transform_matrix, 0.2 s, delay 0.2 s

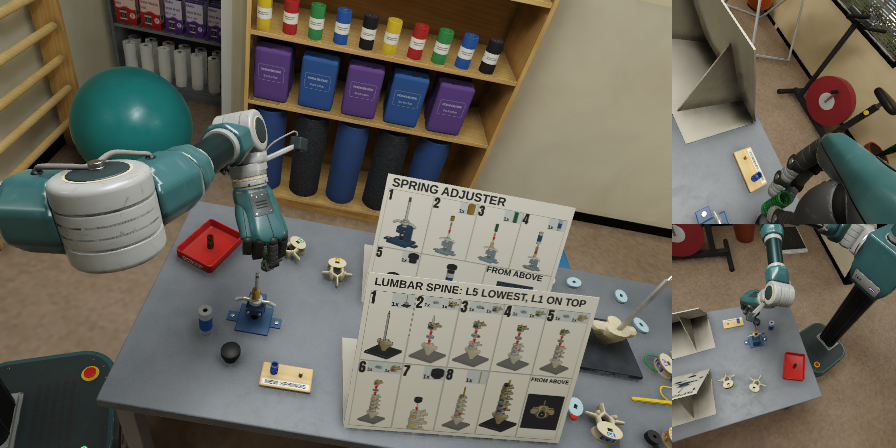R 560 -155 221, 0 1 -100, 24 -97 -1, 7, tips 14 35 124, 24 56 126, 6 57 125, -10 42 56, -22 41 51. Base. Camera 426 -710 846, 31 67 -67, 95 -27 16
matrix: 0.972 0.236 0.002 0.560 0.236 -0.972 0.007 -0.155 0.003 -0.006 -1.000 0.221; gripper: 0.007; thumb: 0.014 0.035 0.124; index: 0.024 0.056 0.126; middle: 0.006 0.057 0.125; ring: -0.010 0.042 0.056; little: -0.022 0.041 0.051
base: 0.000 0.000 0.000

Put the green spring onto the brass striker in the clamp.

matrix: 0.973 0.230 0.003 0.552 0.230 -0.973 0.005 -0.135 0.004 -0.004 -1.000 0.204; gripper: 0.000; thumb: 0.017 0.048 0.119; index: 0.022 0.047 0.123; middle: 0.006 0.052 0.122; ring: -0.011 0.042 0.056; little: -0.021 0.040 0.052
